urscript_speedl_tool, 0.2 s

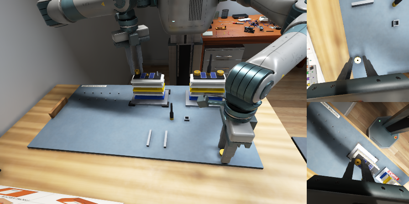R -100 323 600, 0 100 1, 92 0 40, 24. L 181 457 277, 0 100 0, 15 0 99, 40. Base. Camera 1344, -6 64 76, 100 9 0

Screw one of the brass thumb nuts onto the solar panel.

speedl(in_tool([0.002, -0.004, 0.017, 0.00, 0.00, 0.00]), a=5) # right
rq_move(225) # right
speedl(in_tool([0.000, 0.000, 0.000, 0.00, 0.00, 0.00]), a=5) # left
rq_move(175) # left
set_base([0.000, 0.000, 0.00])
